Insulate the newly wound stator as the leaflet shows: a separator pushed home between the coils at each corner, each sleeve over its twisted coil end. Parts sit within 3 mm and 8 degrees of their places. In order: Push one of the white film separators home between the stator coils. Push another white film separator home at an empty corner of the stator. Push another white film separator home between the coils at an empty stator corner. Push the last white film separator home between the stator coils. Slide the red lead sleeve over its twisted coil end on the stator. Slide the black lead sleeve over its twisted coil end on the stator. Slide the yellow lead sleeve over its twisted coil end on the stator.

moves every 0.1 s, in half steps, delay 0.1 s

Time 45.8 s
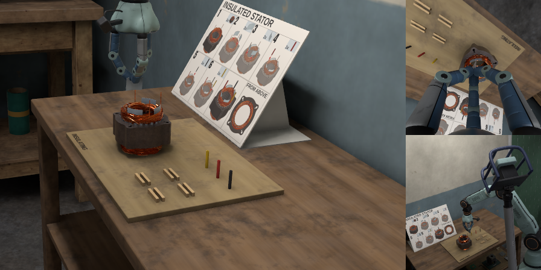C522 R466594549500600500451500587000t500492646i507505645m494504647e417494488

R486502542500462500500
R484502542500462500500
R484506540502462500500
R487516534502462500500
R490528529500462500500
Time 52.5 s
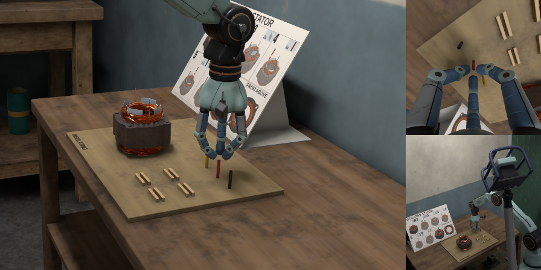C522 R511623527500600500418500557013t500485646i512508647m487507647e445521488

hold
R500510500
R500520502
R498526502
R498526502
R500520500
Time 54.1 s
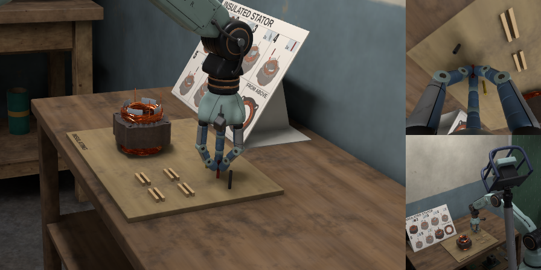C522 R511630527500600500418500557003t500490647i507505648m492505648e447524489

R500502500t500506496i491495493m509495493
Ri492495495m508495495
Ri493496496
Rm507496496
hold
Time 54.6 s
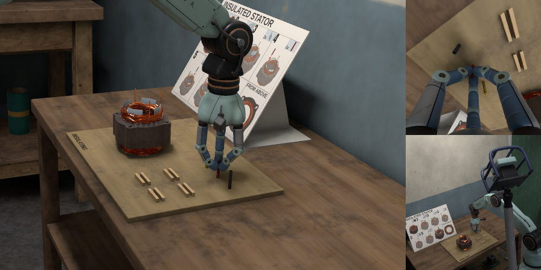C522 R511630527500600500418500557001t500490646i506504646m493504646e447524489

hold
R500494500
R500486500
R500474500
R500464500
R500454500i494495496m507495496
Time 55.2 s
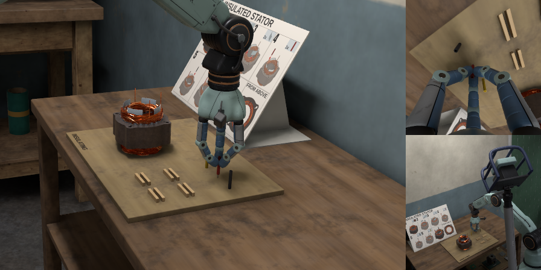C522 R511626527500600500418500557001t500490646i506504646m493504646e446522488

R500448500
R500456500
R500470500
R502484500
hold
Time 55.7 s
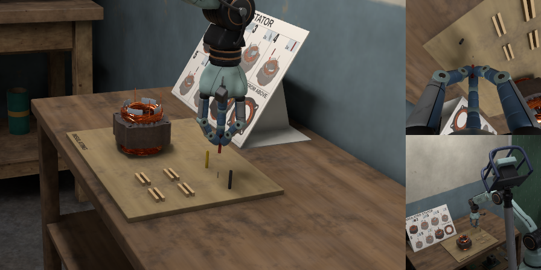C522 R511615527500600500418500557001t500490646i507504646m492504647e443517487

R500500500
hold
R498498502
R492488509
R482476517
R465458532
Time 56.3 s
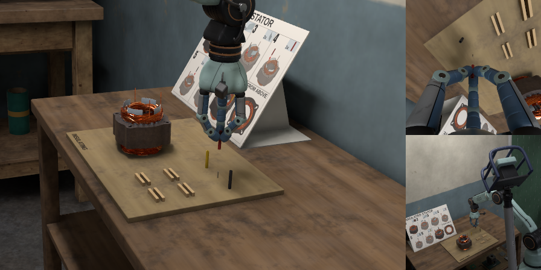C522 R510613528500600500418500557001t500490646i507504646m492504647e442516487

R453440544
R445434551
R440436556m506494495
R435450563
R430464566
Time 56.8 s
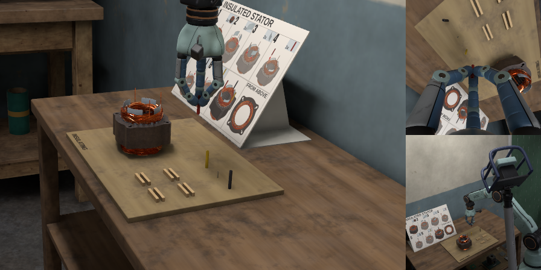C522 R496598541501600500418501557001t500490646i507504646m492504646e431506491

R428480570
R425490571
R426500569
R426502569
R433504561
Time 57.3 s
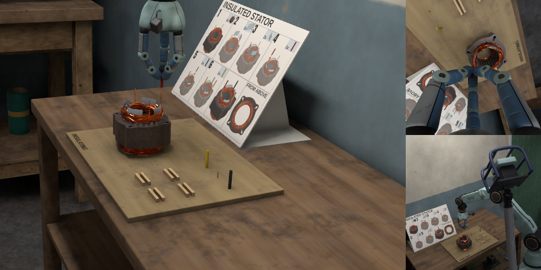C522 R476594560501600500418501557002t500490646i506503646m492504646e422504498

R445510551
R465516532t500507496i494496496m507496496
R482518517
R495512505
hold
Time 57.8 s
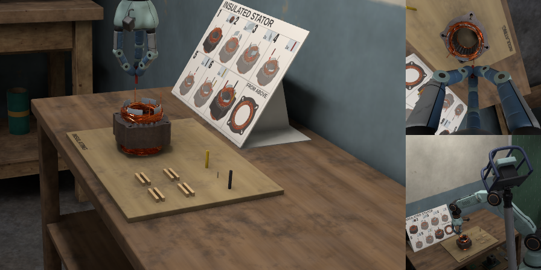C522 R465597569500600500418500557001t500490646i507504646m492504646e420505502

R500502500
hold
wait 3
R500502500
R498506498
R498510498
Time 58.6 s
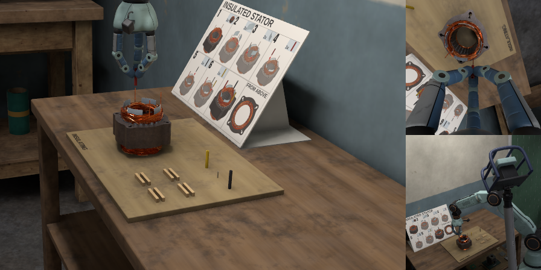C522 R465598569500600500418500557001t500490646i507504646m492504646e420505502

R500512500
R500510500
hold
hold
R500500500
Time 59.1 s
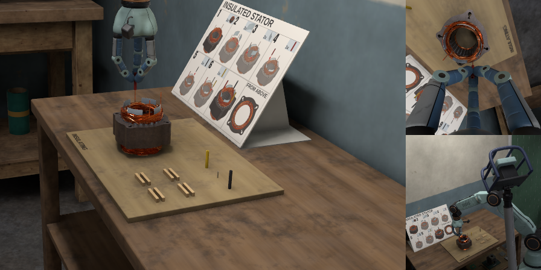C522 R465600569500600500418500557001t500490646i507504646m492504646e420506503

R500502500
R500512500
R500522500
R500526500
R500524500
R500518500
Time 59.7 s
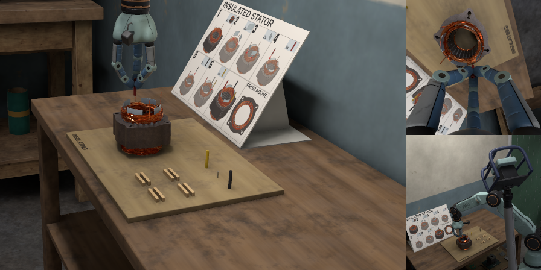C522 R465605569500600500418500557001t500490646i507504646m492504646e421508504

R500514500
hold
hold
R500500500m506495497
hold
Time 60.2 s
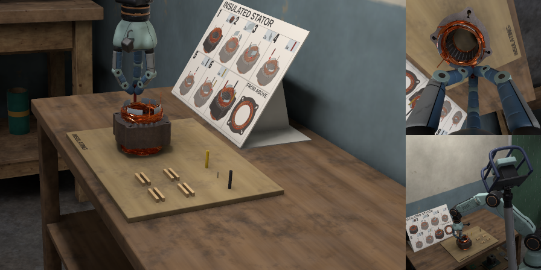C522 R465607569500600500418500557001t500490646i507504646m492504646e421508504

Rt500505497i496497497m504496497
Rt500502499i499499499m502499499
Rt500499500i501500500m499501499
Rt500497500i503501500m498502500
Rt500496500i503502500m497501500
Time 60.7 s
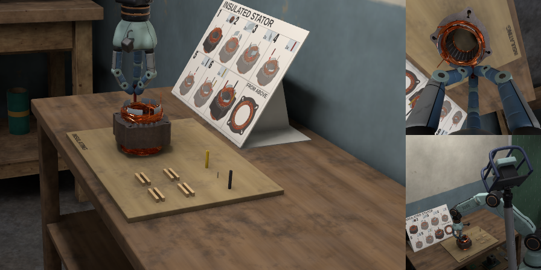C522 R465607569500600500418500557005t500489646i508504646m491505646e421508504

Rm498501500
Rt500499500i503502500m498501500
hold
Rt500500501
Rt500499501
Rm499501500
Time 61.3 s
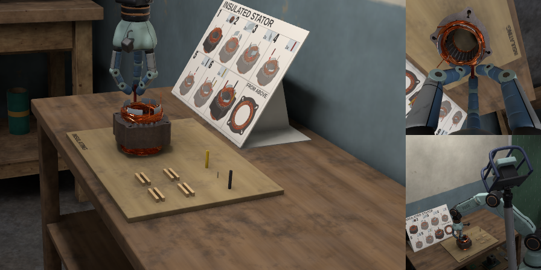C522 R465607569500600500418500557012t500486647i512507646m488507646e421508504

R500498500
R502482500
R507464495
R526452472
R549452448500504500500
R567470429500506500500
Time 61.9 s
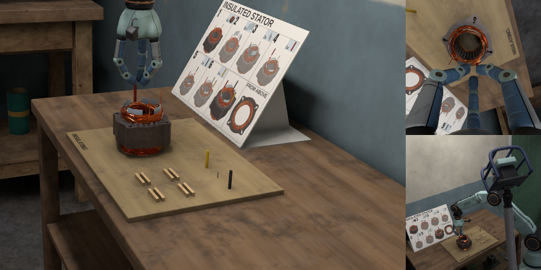C522 R469599565500600500418500557013t500485647i512507646m487507646e421506502

R576490423500506500500
R579504419500506500500
R576512421498506500500
R574522421498506500500
R572534424500506500500
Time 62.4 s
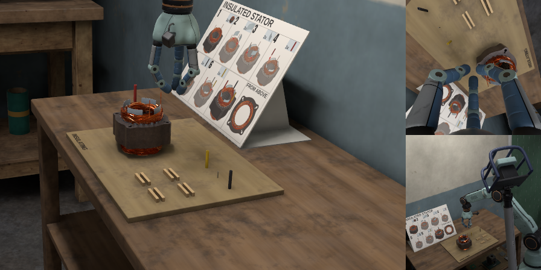C522 R489598545500600500421500562013t500485647i512507646m487507646e428504492

R571544426500506500500
R569548428498506500500
R567552429498506498500
R564554431500506498500
R554556439500508498500
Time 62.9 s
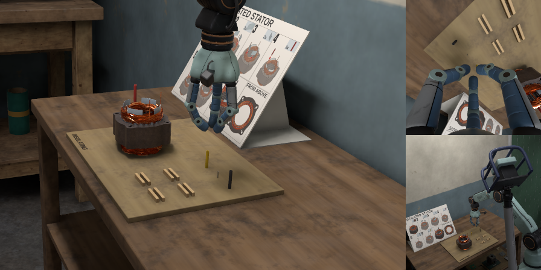C522 R510612523500600500425499567013t500485647i512507646m487507646e442514484

R544556453
R526548472500506500500
R510534488
R503518496
hold
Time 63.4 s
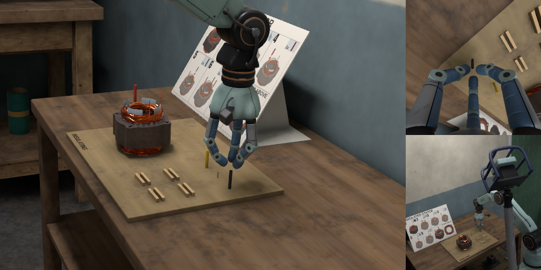C522 R517623516499600500428499570013t500485647i512507646m487507646e448521483

hold
hold
hold
R500510500
R500520500
R500526500
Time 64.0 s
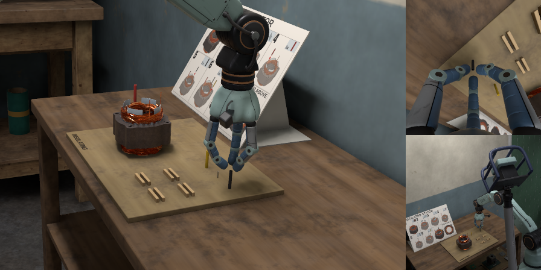C522 R517625516500600500428499570013t500485647i512507646m487507646e448522483

R500526500
R500520500
R502514500
hold
R500502500
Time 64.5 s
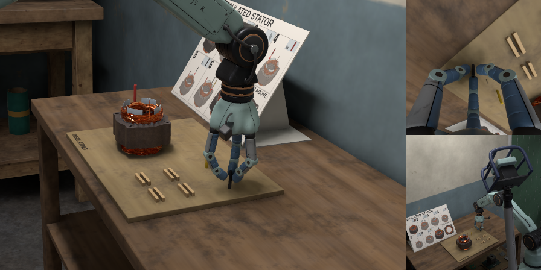C522 R517630516500600500428499570013t500485647i512507646m487507646e450524483

Rt500505500i497498501m504498501
hold
Rt500506500i496498500m504497500
Rt500506500i495497500m506497500
Rt500506500i495497500m506497500
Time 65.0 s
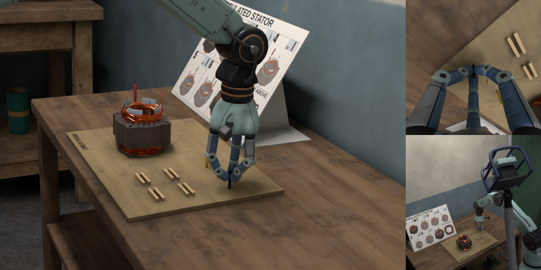C522 R517630516500600500428499570004t500491647i509505647m491505647e450524483

Rt500502498i496498497m504498497
Rt500505496i492495494m508495494
Rt500507495i490495493m509494493
Rt500507496i491496495
Rm509495495
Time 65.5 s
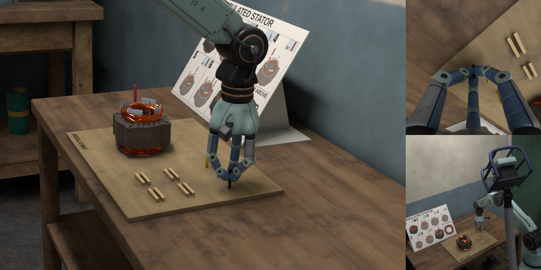C522 R517630516500600500428499570001t500492646i508504647m492504647e450524483

R500494500t500506497i492496495m509496495
R500486500
R500474500
R500464500
R500454500
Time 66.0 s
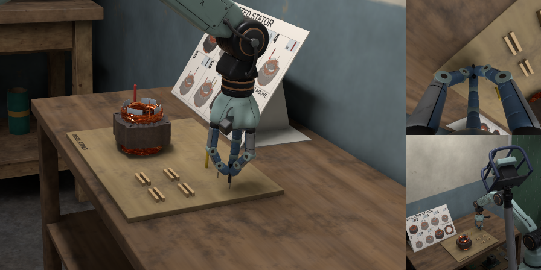C522 R517625516500600500428499570002t500493646i508505646m492505647e448522483

R500448500
R502454500
R500470500
R500484500
hold
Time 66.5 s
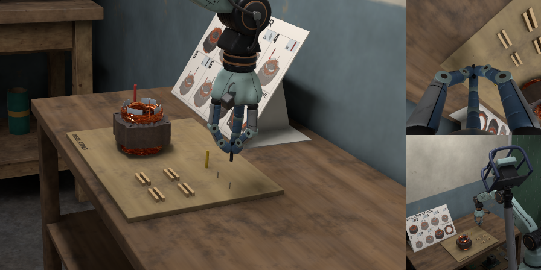C522 R517615516500600500428499570002t500493646i508505646m492505647e446517482

hold
hold
R492492511498508500500
R483482525498516500500
R469468543500522500500
R458458557500524500500
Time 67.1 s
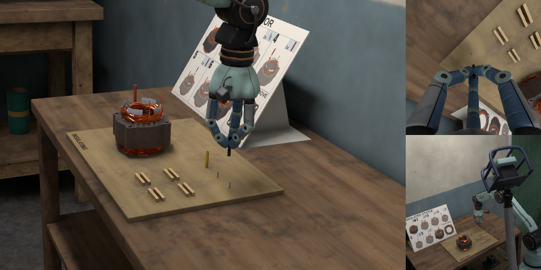C522 R514612520500600500434500575002t500493646i508505646m492505647e443515484

R451450566500524500500
R448452567500524500500
R448452569500526500500
R448454571500526500500
R445462573502524500500
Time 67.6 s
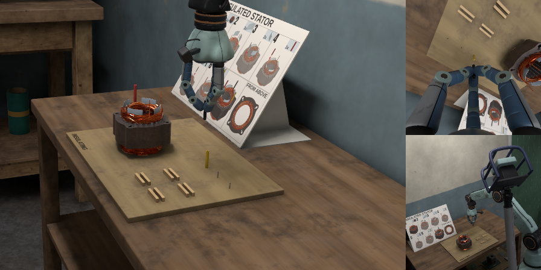C522 R501599537500600500454501589002t500493646i508505646m492505647e434508490

R443472575502524500500
R440484578500526502500
R442496579500526502500
R450504570502524500500
R459510555502524500500
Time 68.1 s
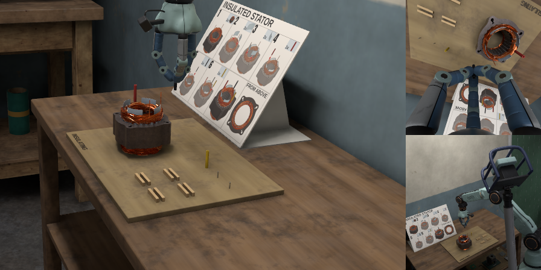C522 R485594558500600500476500597002t500493646i508505646m492505647e427508499

R473516534500520500500
R487520516500516500500
R497512506
R500504500502502500500
hold
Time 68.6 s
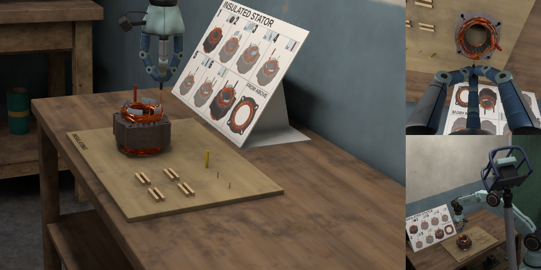C522 R480598564500600500490500599002t500493646i508505646m492505647e426510501

hold
R500500500
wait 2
R500502502i492496496m509495494
R502506502
R502512502
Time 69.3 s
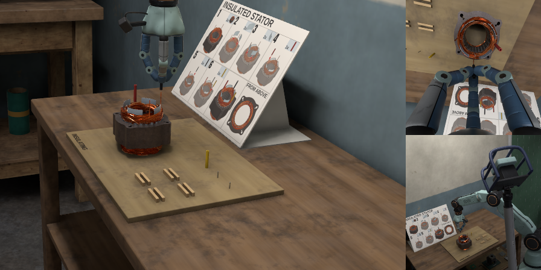C522 R480598565500600500490500599002t500493646i508505646m492505646e427510502

R500514500
R500510500
hold
hold
R498496500
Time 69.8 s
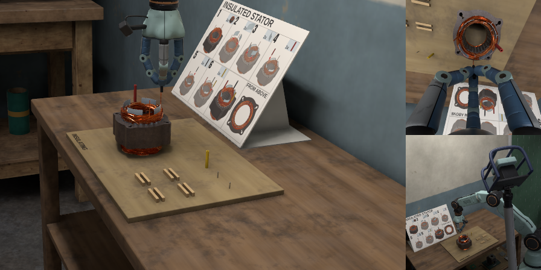C522 R480599565500600500490500599001t500493646i508505646m492505646e427511502

R498488498
hold
R500496500
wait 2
R498502500
R498504500
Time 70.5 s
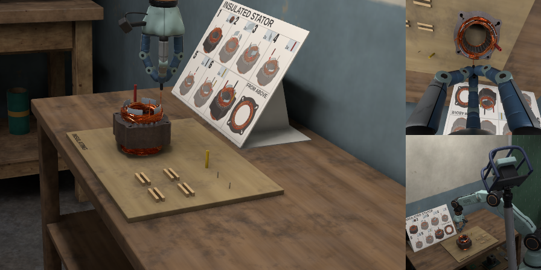C522 R480598565500600500490500599001t500493646i508505647m492505646e426510501

R498508500
R500514500
hold
Ri491495495m509496496
hold
